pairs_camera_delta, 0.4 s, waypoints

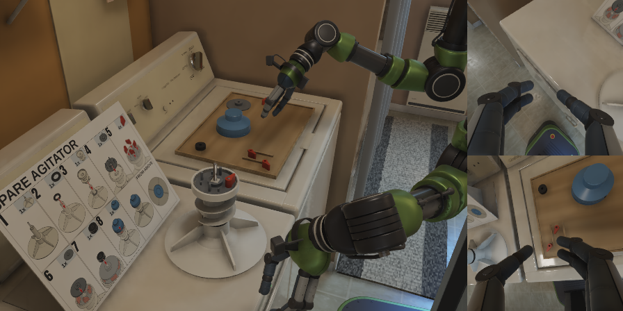R 98 -123 1260, -45 75 48, 44 -27 85, 37, tips 0 -28 145, 12 26 146, -12 26 147. L 68 244 785, -47 82 32, -39 -52 76, 36, tips 0 27 146, 12 -26 147, -12 -26 147. Base. Camera 776, 1 -83 -56

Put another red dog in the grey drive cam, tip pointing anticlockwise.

R: position x=+9 y=-59 z=+151 rotation rx=+7.2 ry=+4.8 rz=+1.9 thumb thumb_x=+0 thumb_y=+0 thumb_z=+0 index index_x=+0 index_y=+0 index_z=+0 middle middle_x=+0 middle_y=+0 middle_z=+0 | L: rotation rx=-0.1 ry=+0.0 rz=+0.0 grip=+1 thumb thumb_x=+0 thumb_y=+1 thumb_z=+0 index index_x=+0 index_y=+0 index_z=+0 middle middle_x=+0 middle_y=+0 middle_z=+0 | base forward=+0 left=+0 turn_left=+0.0
